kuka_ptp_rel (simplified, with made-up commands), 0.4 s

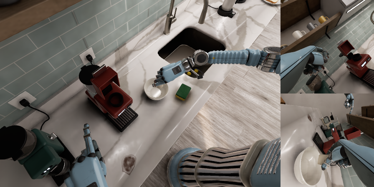R joints 47 44 -54 76 -77 30 102, 612 -60 127, 46 -1 -89, 22 97 10, 15, tips 18 61 127, 16 116 128, 7 69 76, -10 65 57, -22 62 51. L joints -16 95 6 104 -27 8 118, 523 400 356, 43 -13 -89, -85 27 -45, 0, tips 35 -119 86, 32 -167 127, 6 -62 69, -9 -58 63, -22 -57 57. Torso joints 585. Camera 387 344 819, 32 -35 -88, -73 -68 1

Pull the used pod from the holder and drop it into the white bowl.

R: PTP_REL {A1 -1.82, A2 -2.69, A3 0.98, A4 -3.70, A5 1.61, A6 -0.02, A7 -5.13}
R: GRIP(0.5)
L: PTP_REL {A1 0.12, A2 0.01, A3 -0.12, A4 -0.03, A5 0.00, A6 0.01, A7 0.01}
